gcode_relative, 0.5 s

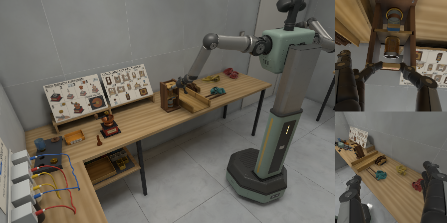R 521 -341 568, 51 79 -34, 85 -52 6, 126, tips 0 -75 145, 23 74 147, 0 74 147, -23 74 147. L 427 684 249, 78 17 -60, -22 98 -1, 29, tips 0 24 144, 23 -87 141, 0 -22 146, -23 -80 145. Base. Camera -1094 1251 997, 81 -26 -52, -32 -95 -3

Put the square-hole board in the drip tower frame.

T1 G91 G1 X0.4 Y0.3 Z-0.1
T2 G91 G1 X21.3 Y4.6 Z0.4 A0.0 B0.0 C0.0 S14.3
